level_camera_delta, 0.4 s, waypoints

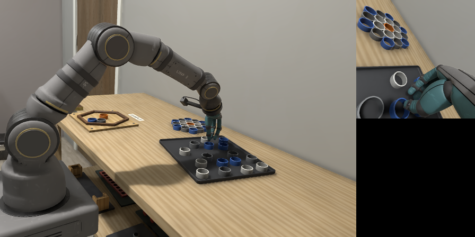R 145 333 943, 0 100 0, 55 0 83, 11, tips 12 28 105, 18 51 105, 3 51 105. Base. Camera 374, 3 28 96, 100 -10 0

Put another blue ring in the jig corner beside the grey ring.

R501514501500501499501t500501500i500499500m500499500 B500500500
